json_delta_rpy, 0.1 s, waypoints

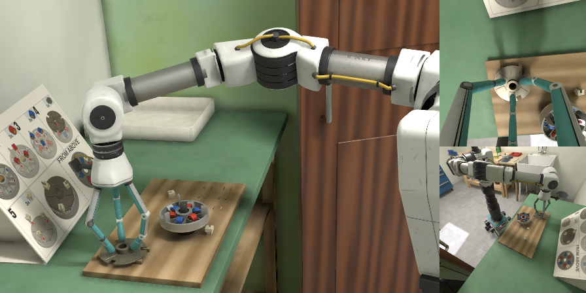R 644 144 46, 0 0 -100, -22 -98 0, 38, tips 0 -25 200, 22 12 199, -22 13 200. Base. Camera -205 874 722, 57 -72 -40, -80 -60 -6

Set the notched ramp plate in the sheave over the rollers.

{"arm": {"position": {"x": -0.1, "y": 0.3, "z": -5.7}, "rotation": {"roll": 0.0, "pitch": 0.1, "yaw": 0.1}, "grip": 0.16, "thumb": {"thumb_x": 0.0, "thumb_y": 6.0, "thumb_z": 0.0}, "index": {"index_x": -4.0, "index_y": -2.0, "index_z": 0.0}, "middle": {"middle_x": 5.0, "middle_y": -3.0, "middle_z": 0.0}}, "base": {"forward": -0.1, "left": -0.6, "turn_left": 0.0}}
